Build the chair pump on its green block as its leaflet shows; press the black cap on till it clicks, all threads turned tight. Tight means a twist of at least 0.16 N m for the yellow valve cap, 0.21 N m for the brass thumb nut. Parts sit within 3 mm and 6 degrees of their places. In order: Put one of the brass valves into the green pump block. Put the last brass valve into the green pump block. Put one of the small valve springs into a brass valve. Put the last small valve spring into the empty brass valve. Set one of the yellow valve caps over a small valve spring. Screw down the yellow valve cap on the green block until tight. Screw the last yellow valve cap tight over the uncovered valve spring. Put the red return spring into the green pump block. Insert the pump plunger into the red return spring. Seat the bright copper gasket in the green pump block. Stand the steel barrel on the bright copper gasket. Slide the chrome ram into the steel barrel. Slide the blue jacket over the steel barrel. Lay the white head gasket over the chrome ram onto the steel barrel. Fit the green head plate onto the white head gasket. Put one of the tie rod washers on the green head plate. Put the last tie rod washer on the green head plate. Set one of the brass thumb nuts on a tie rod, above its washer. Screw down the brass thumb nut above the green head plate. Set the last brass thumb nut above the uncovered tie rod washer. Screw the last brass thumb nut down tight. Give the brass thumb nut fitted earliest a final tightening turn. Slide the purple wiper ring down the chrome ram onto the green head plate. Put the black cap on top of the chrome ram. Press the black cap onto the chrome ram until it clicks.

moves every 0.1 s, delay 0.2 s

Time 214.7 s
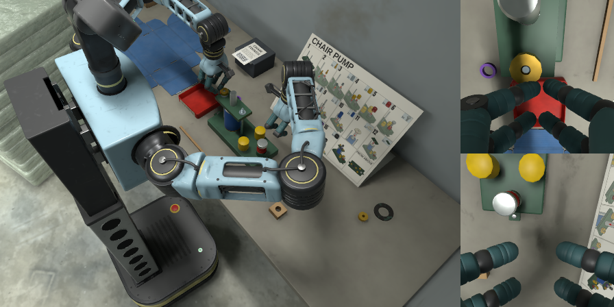C556 R541708411500600500574500568029t519478609i519523609m481523609r481478609e536652334 L489708455500600501422500438006t519517631i519494626m481486630r481514630e435651505

L507500493501500501500t500501500i500479506 B500500500
L507500493i500477507
Li500474507
Li500472507
R501500499 Li500471507
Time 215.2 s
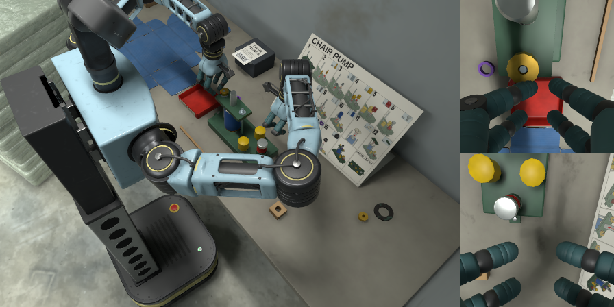C556 R541708411500600500574500568029t519478609i519523609m481523609r481478609e536653334 L488708454498600502423500437010t519519631i519492627m481482631r481518631e436651505

L508501494i500470506
L506501494500501500500i500475503
Li500496500
Li500513498
Li500518497
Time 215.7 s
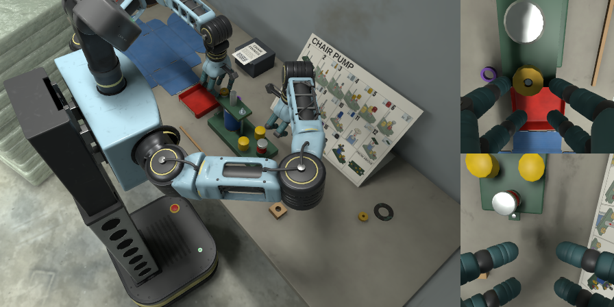C556 R543709410499600500574500567029t519478609i519523609m481523609r481478609e536652334 L492708452498600502422500437040t519519631i519462634m481482631r481518631e436651505

Li500516497
Li500512498
Li500512498
L500499497i500512497
L503499493499501499500i500513497
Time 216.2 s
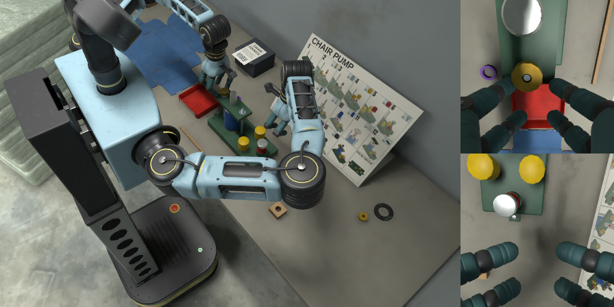C556 R542708411500600500574500568029t519478609i519523609m481523609r481478609e536652334 L490708453499600501422500437029t519519631i519473632m481482631r481518631e436651505

L507499487498502499500i500514496
L511500478i500516496
L514500478i500517496
L520500492i500518495
L517499509i500515495
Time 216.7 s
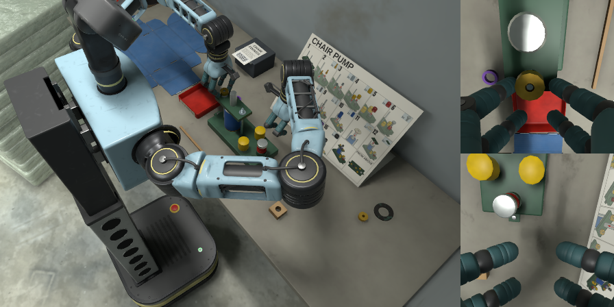C556 R542708411500600500574500568029t519478609i519523609m481523609r481478609e536652334 L493708451500600500422500438028t519519631i519474632m481482631r481518631e438651504

L502500521i500501499
L487500525i500493502
L480500527i500491503
L478500525
L475501509t499492499i500496502
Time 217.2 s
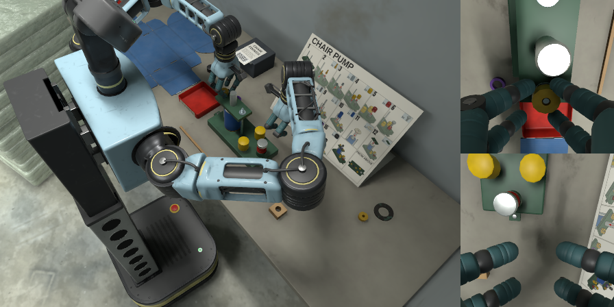C556 R542708411500600500574500568029t519478609i519523609m481523609r481478609e536652334 L497708452500600499421499438017t519522632i519489629m481482631r481519631e439652503

L480501491t499492499i500498501
L495500478t500498500
L511499474e523493487
L518499471e529494483
L520500474t500501500i500507498
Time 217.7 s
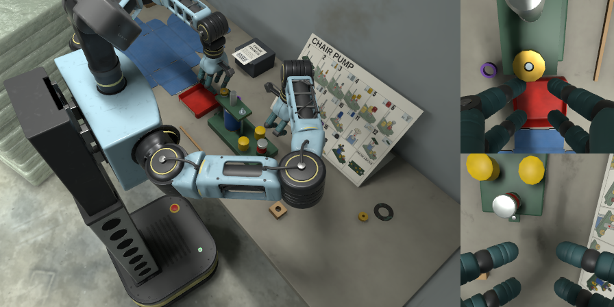C556 R542708411500600500574500568029t519478609i519523609m481523609r481478609e536652335 L489708455500600500421500438019t518517631i519481631m481482631r481519631e433652507

L522500491i500511498
L518499510i500510497
L503499521i500503499
L487500525i500499500
L480500527
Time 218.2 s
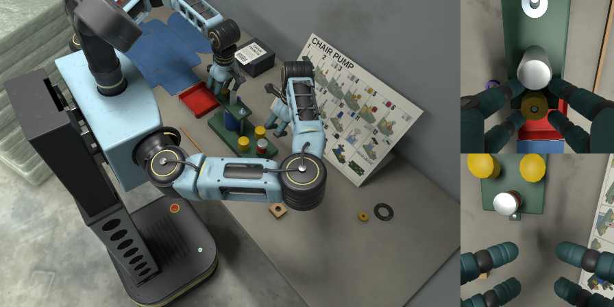C556 R542708411500600500574500568029t519478609i519523609m481523609r481478609e536652334 L497708449499600500421500438020t519518631i519482631m481482631r481519631e442651501

L478500525
L476501510t499493499
L480501491t499493498
L495500478t500498499
L510499474
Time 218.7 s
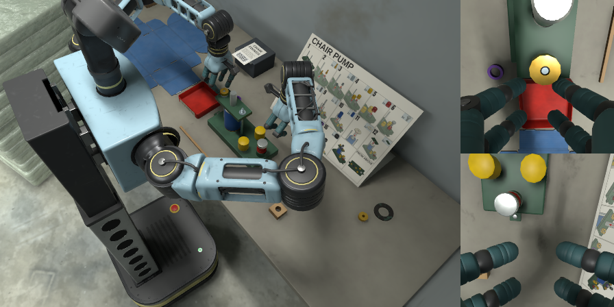C556 R541708411500600500573500568029t519478609i519523609m481523609r481478609e536652335 L490708457500600499421500438021t519519631i519482631m481482631r481519631e432652507

L518499471
L520500474i500507499
L522500491i500511498
L518500510i500510498e505499497
L503500521i500503500
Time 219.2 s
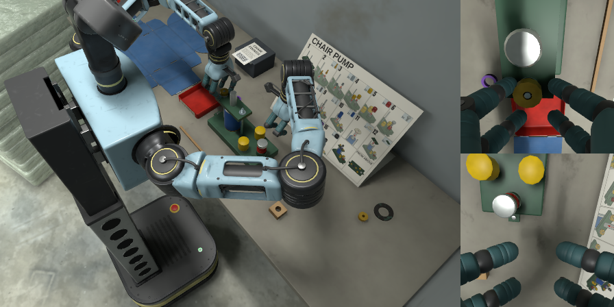C556 R542708411500600500574500568029t519478609i519523609m481523609r481478609e536652334 L495708448499600500421500438024t519518631i519477632m481482631r481519631e442652502

L487500525
L480500527i500498500
L478500525t499497500
L476500510t499493499
L480500491t499493499
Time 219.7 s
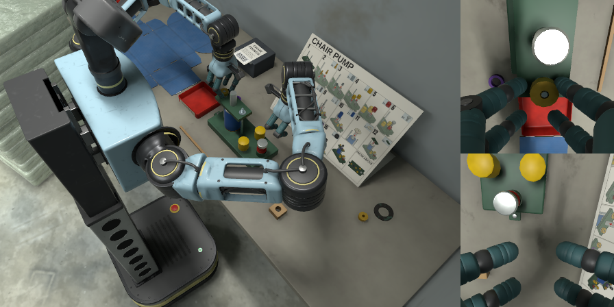C556 R542708410500600501574500568029t519478609i519523609m481523609r481478609e536652334 L495708453500600500421499439026t520524632i519482631m481482631r481519631e437651504

L495500478t500498500
L510499474
L518499472t500501500
L519500474i500507499
L522500491i500511498
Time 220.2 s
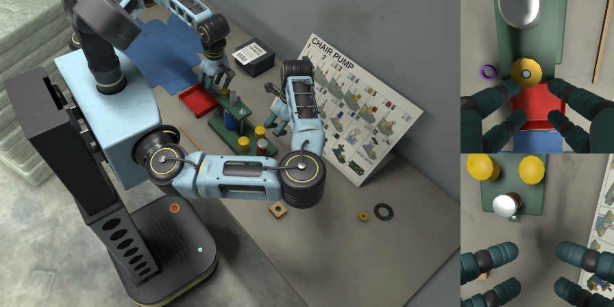C556 R541708411500600500574500568029t519478609i519523609m481523609r481478609e536652335 L490708453500600500422500438026t519518631i519475632m481482631r481519631e435651506

L518500510i500511498
L503500521i500503499
L487500525
L480500527i500498501e472498515
L478500525e473500514
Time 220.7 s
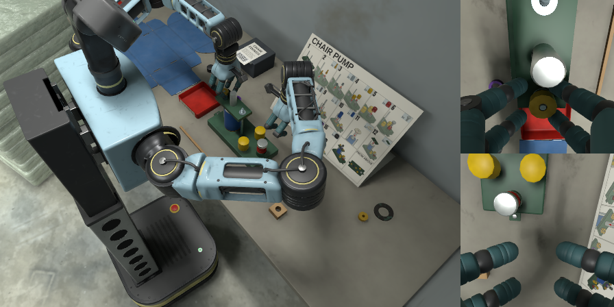C556 R542708411500600500574500568029t519478609i519523609m481523609r481478609e536652334 L498708451499600500421499438018t518518631i519484631m481482631r481519631e441652502

L476501510t499493499e481498509
L480500491t499493498
L495500478t500498500
L511499474
L518499471
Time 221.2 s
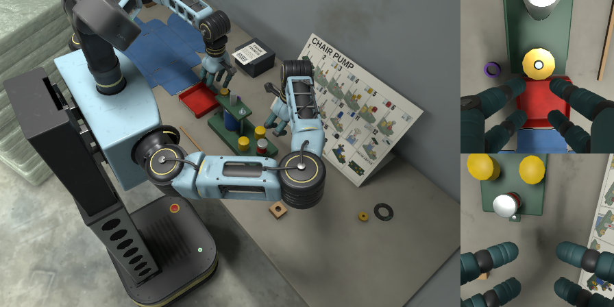C556 R542708411500600500573500568029t519478609i519523609m481523609r481478609e536652335 L489709457500600500421500438021t518518631i519481632m481482631r481519631e432652507

L520500474t500501500i500507498
L522500491i500511497
L518500510i500510497
L503500521i500503499
L487500525i500499500
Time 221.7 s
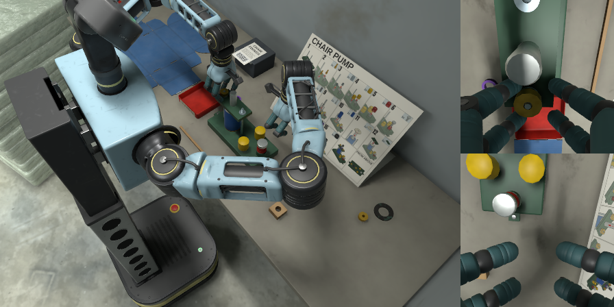C556 R542708411500600500574500568029t519478609i519523609m481523609r481478609e536652334 L496708448499600500421500438022t518518631i519480632m481482631r481519631e442651502

L480500527
L478500525t499496499
L475501510t499492499
L480501491t499492498
L495500478t500498500
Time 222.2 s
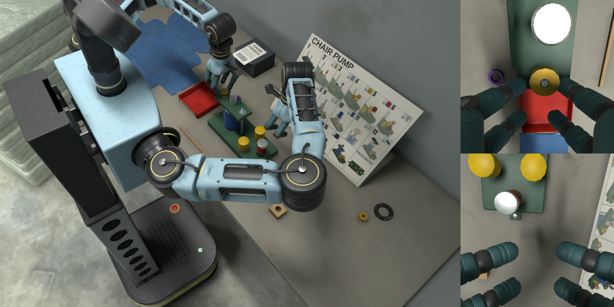C556 R541708411500600500574500568029t519478609i519523609m481523609r481478609e536652334 L492708457500600500421500438024t519522632i519482631m481482631r481519631e433652507

L511499474e523494487
L518499471
L519500474t500501500i500507499
L522500491i500511499
L518499510i500510498
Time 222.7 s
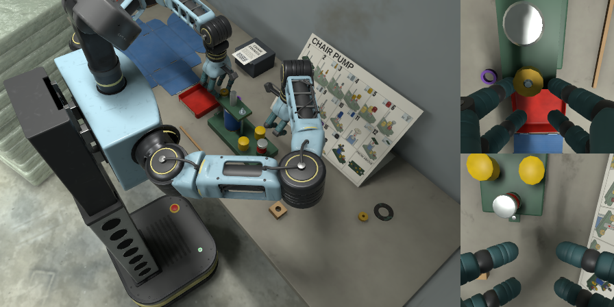C556 R541708412500600500574500568029t519478609i519523609m481523609r481478609e536652335 L492709451500600500422500438029t518518631i519473632m481482631r481519631e438651504

L503499521i500503500
L488500525
L480500527i500498500
L485500521
L499500496t499492498
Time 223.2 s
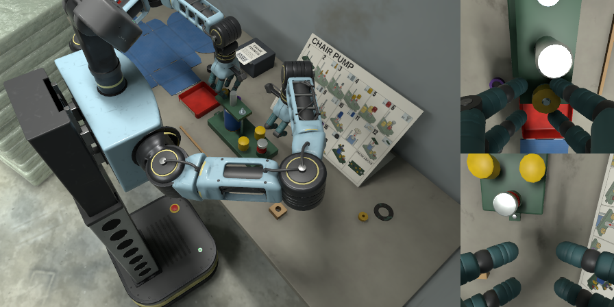C556 R542708411500600500574500568029t519478609i519523609m481523609r481478609e536652334 L497709452500600499421499438023t519522632i519483631m481482631r481519631e439652503

L510500474t500492498
L511500470t500493498
L508499480t501492498
hold
Lt500501500
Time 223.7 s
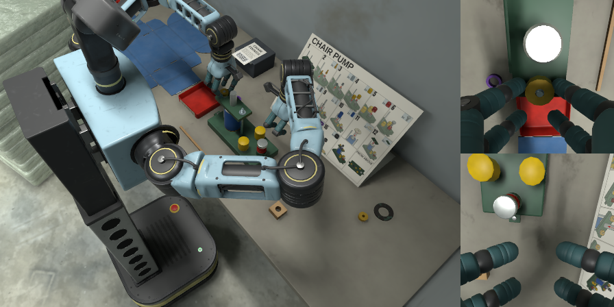C556 R541708411500600500573500568029t519478609i519523609m481523609r481478609e536652335 L495709451500600500421500439022t518519631i519481631m481482631r481519631e440652503

Lt500503501
hold
hold
L506501503
L510501508
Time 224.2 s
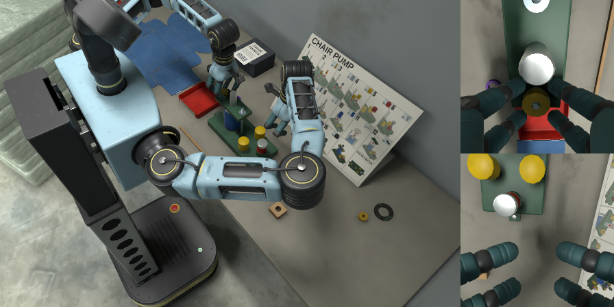C556 R542708411500600500574500568029t519478609i519523609m481523609r481478609e536652334 L496709449500600500421500438020t519518631i519481631m481482631r481519631e441652502

L501501513
L487500518
L479499523
L477500527
L475500516e478499511
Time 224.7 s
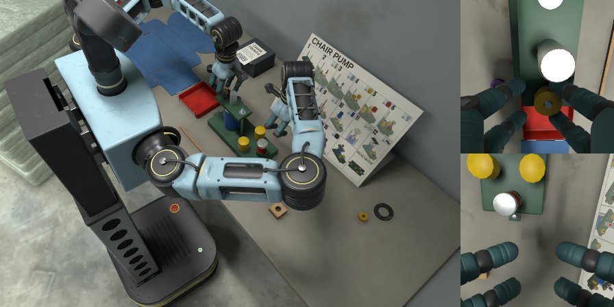C556 R542708411500600500574500568029t519478609i519523609m481523609r481478609e536652334 L497709452500600500421500438022t520520632i519481631m481482631r481520632e440652503

L477501497t499492498e490496504
L491500481t499496499
L507499474t500499500
L517499472t500501500
L519499471i500505499
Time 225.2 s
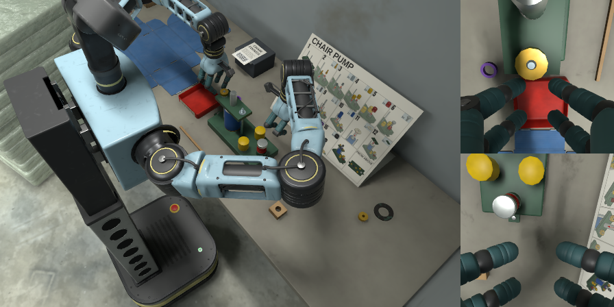C556 R541708412500600500573500568029t519478609i519523609m481523609r481478609e536652335 L489709455500600500421500438020t518517631i519481631m481482631r481519631e433652507

L521500485i500510498
L521499505i500511498
L508500519i500505499
L491500524i500501500
L481500527i500499500
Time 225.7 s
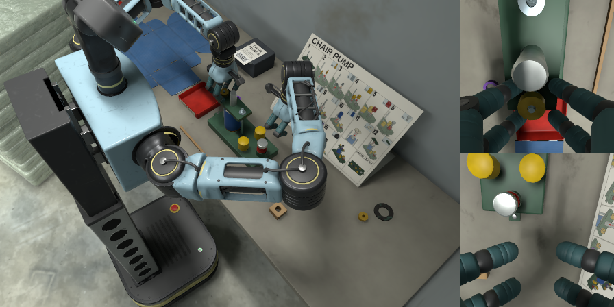C556 R542708411500600500574500568029t519478609i519523609m481523609r481478609e536652334 L497709448499600500421500438021t518518631i519481631m481482631r481519631e442651501

L482500526
L495500505t499494499
L508500478t499492499e521494487
L512500469t500492499e528495483
L509499476t500492498
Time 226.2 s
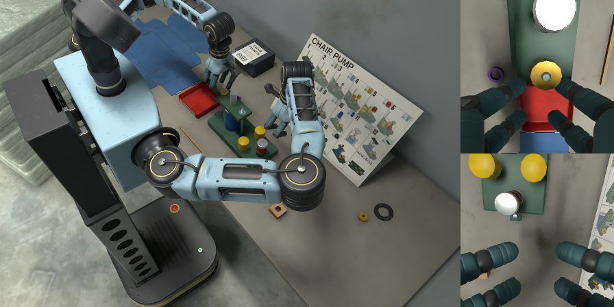C556 R541708411500600500574500568029t519478609i519523609m481523609r481478609e536652334 L493709457500600500421500438025t519523632i519482631m481482631r481519631e435653506

Lt501493498
L499499497t500500499
Lt500503501
hold
hold
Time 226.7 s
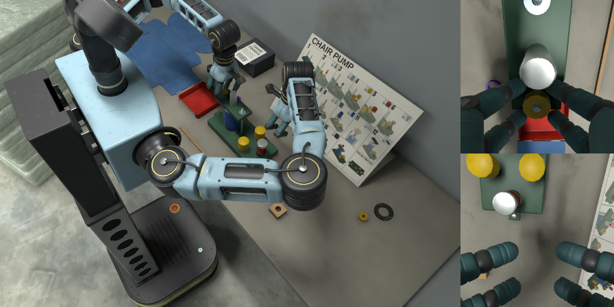C556 R542708411500600500574500568029t519478609i519523609m481523609r481478609e536652334 L497709449499600500421500438017t518515630i519482631m481482631r481519631e441651502

Rm500500501
Rt500495507i500505507m500505507r500495507
Rt500482517i500519518m500518518r500481518
Rt500466520i500535521m500534521r500466521
Rt500463515i500536516m500536516r500464516
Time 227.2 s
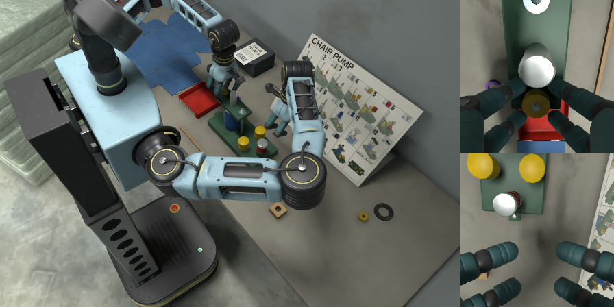C556 R542708411500600500574500568030t519477610i519523610m481523610r481477610e536652334 L496709449500600500421500438020t518518631i519482631m481482631r481519631e441651502

Rt500476507i500528507m500529507r500471507
hold
Rt500496500r500493500
hold
R500500499t500504499i500494500m500494500r500506500 Lt500506500i500494501m500495500r500505500
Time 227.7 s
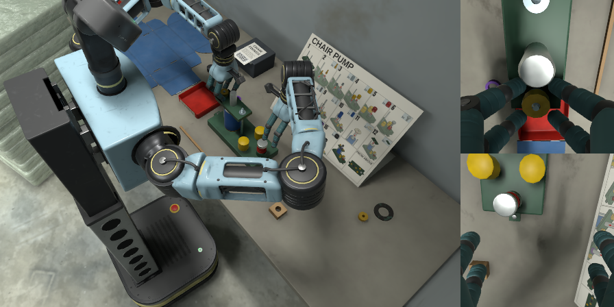C556 R542708411500600500574500568110t519437632i519564631m481564631r481436631e536652334 L496709449500600500421500438020t518518631i519482631m481482631r481519631e441651502

R503501496t500511500i500488500m500488500r500512500 Lt500507500i500493501m500493500r500507500
R508503491t500511500i500488500m500488500
R516506483500501500500t500511500i500489500m500489500r500511500 Lt500503500i500496500
R524510476500502500500t500511500i500489500m500489500r500511500
R532513469500503500500t500511500i500489500m500489500r500511500
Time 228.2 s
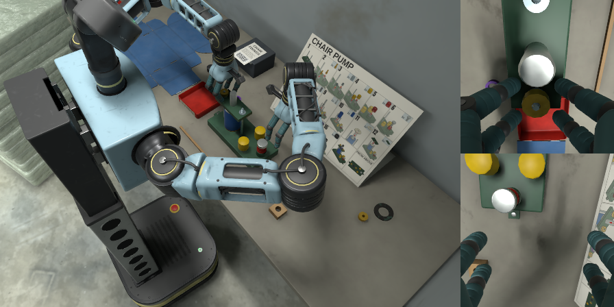C556 R544709409500600500574500568091t519447631i519554631m481554631r481446631e536653332 L496709449500600500421500438033t518525631i519475632m481475631r481525631e441651502

R536515465500503500500t500511500i500489500m500489500r500511500
R538517463500504500500t500511500i500489500m500489500r500511500
R539517462500504499500t500511500i500489500m500489500r500511500
R540517462499504499500t500511500i500489500m500489500r500511500e494506483
R540517461499504499500t500510500i500488500m500488500r500512500e495506486 L499498500
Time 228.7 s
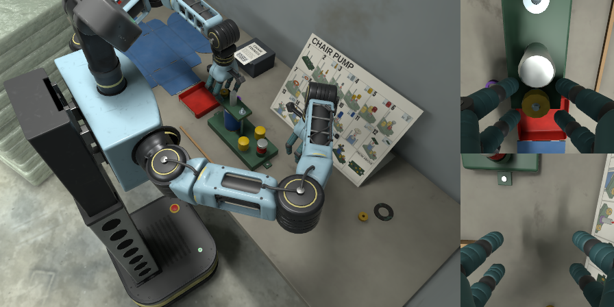C556 R559716395499600501577500564059t519464631i519538631m481539631r481461631e533657322 L496709449500600500421500438034t518525631i519474631m481475631r481526631e441651502

R540517461499504499500t500505500i500495500m500495500r500506500e495504488 L499489500
R540517461500504499500t500504500i500494500m500495500r500505500 L498479502t500499499i500502499m500502499r500498499
R540517462500504499500t500504499i500496499m500496499r500504499 L495470512t500495499i500508498m500508498r500492498
R540517462500505499500t500507498i500490498m500490498r500509498 L491468526500499500500t500499500i500501500m500501500r500499500
R539516462499505499500t500500499i500499500m500498500r500502500 L486477546t500494499i500509498m500509498r500491498
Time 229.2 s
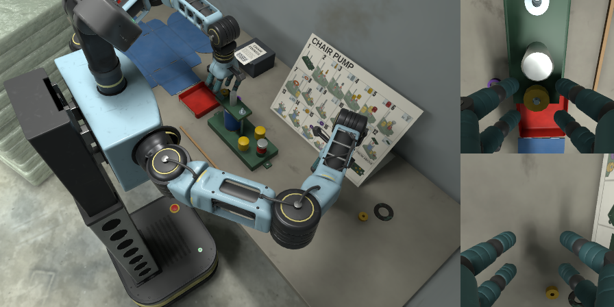C556 R576723378499600501580500560038t519473631i519528631m481529631r481471631e531660317 L496704449500600500421500438031t518524631i519476631m481477631r481524631e440649502

R539516463499504499500t500498500 L481490562500498500500t500500501i500499501m500499501r500501501
R539516463500504499500 L477504572
R538516464500504499500r500499500 L476513575501498500500m500496501e448513519
R535516467 L477518574501498501500t500501500e452512514
R531515470499503499500 L478520571501498501500
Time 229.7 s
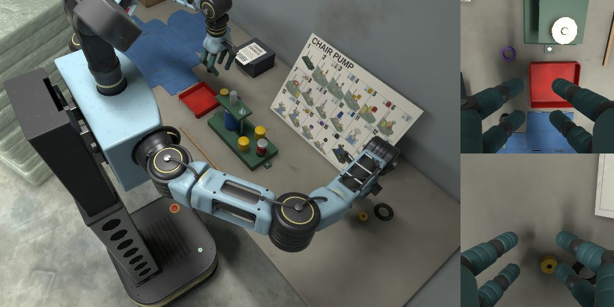C556 R593730363499600501584500554036t519474631i519526631m481526631r481474631e532663318 L490700473500600499423500437027t518522632i519479631m481479631r481522631e422651510

R525515477 L480519563501498501500
R519515482 L482516554
R511514490500501499500 L486513540501499500500
R505512495e503504509 L490509528
Re501500505 L494505515
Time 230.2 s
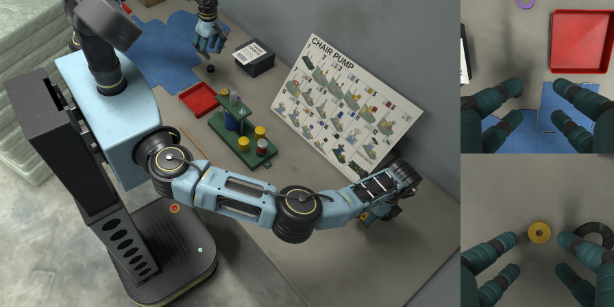C556 R603736353499600500585501552037t519474631i519527631m481526631r481474631e534666323 L483706497500600499424499435028t518522631i519478631m481477631r481522631e409655513

L497502507
hold
hold
L499500500
hold
R499502500
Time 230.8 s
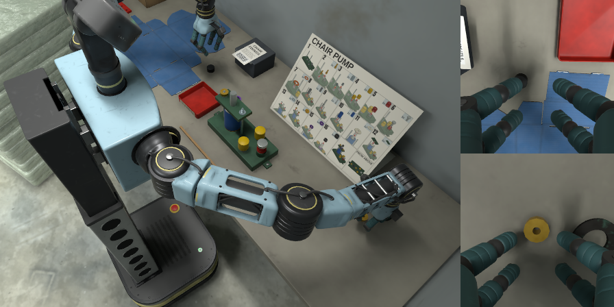C556 R604739352500600500586500552037t519474631i519527631m481526631r481474631e534667325 L481708502500600500424500435028t518522631i519478631m481477631r481522631e405657514

R498508500
R498512500t500501500i500496499m500496499r500503499
R498514500t500506499i500489497m500489497r500510498
R499512500t500504500i500494500m500494500r500505500
Rt500504501i500496501m500496501r500503501
Rt500503501i500498501m500498501r500502501
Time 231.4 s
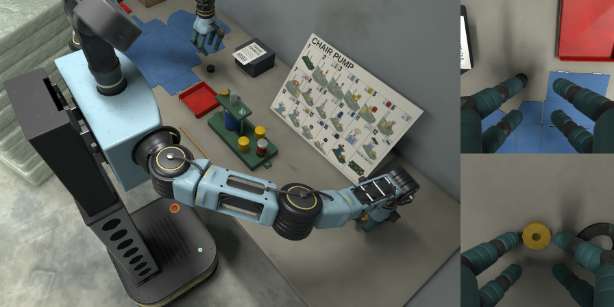C556 R604743353500600500586500552029t519477630i519521630m481521630r481478630e535668325 L481708502500600500424500435028t518522631i519478631m481477631r481522631e405657514

Rt500504501i500496501m500496501r500504501
R498499500t500505500i500495500m500495500r500505500
Rt500500499i500499500m500495500r500505500
Rt500499499i500500499m500494500r500505500
Rm500495500r500505500
